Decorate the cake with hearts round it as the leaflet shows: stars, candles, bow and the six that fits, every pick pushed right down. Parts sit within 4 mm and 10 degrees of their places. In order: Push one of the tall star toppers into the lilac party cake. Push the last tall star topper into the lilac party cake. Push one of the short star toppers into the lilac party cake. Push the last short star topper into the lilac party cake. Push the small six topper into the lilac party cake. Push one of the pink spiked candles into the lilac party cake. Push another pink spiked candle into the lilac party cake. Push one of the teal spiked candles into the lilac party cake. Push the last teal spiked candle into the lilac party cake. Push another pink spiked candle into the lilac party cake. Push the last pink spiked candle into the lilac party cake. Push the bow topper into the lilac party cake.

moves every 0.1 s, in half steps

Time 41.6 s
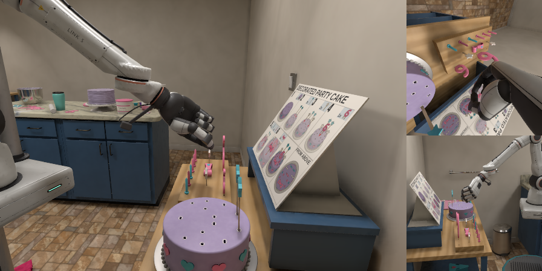C516 R508554409583543465513545588000t524557654i527574657m508562598r486558588l470556579e368450397

R509498392500504506500t500502499i500498499
R509500392498504506500
R509504394498502508500t500501499m501500500r500500499
R511506396496502510500l501500500
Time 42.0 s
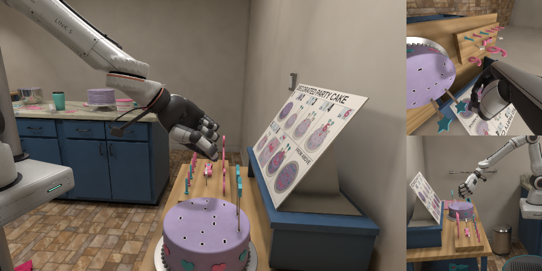C516 R510554383581548465512546588000t524557654i527574657m509562597r486558586l469557578e371451392

R513510396494502512500
R513512404494500514500
R512514412494500514500
R508514428494500512500
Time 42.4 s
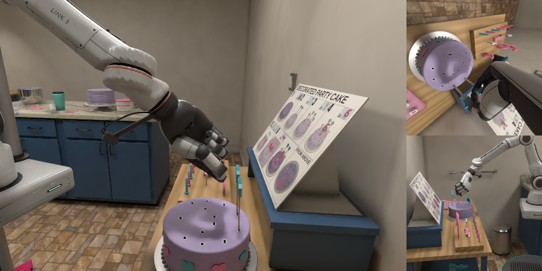C516 R513557361576554463506550586000t524556654i527574657m509562597r486558586l470557578e380454385

R505514452496502508500
R503512468496502504500
R501512480498500502500
R500510490
